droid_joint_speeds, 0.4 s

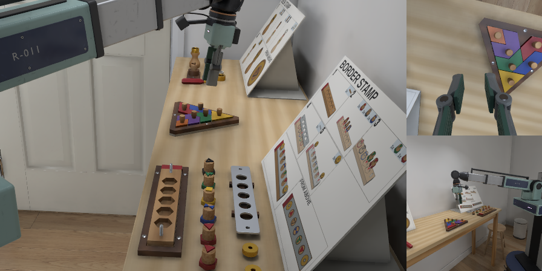R joints 0 97 129 129 5 -104 -144, 736 15 161, -11 8 -99, 58 82 0, 28. Torso joints 644. Base. Camera -107 -670 502, 70 58 -42, 65 -75 5

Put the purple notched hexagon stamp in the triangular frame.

done
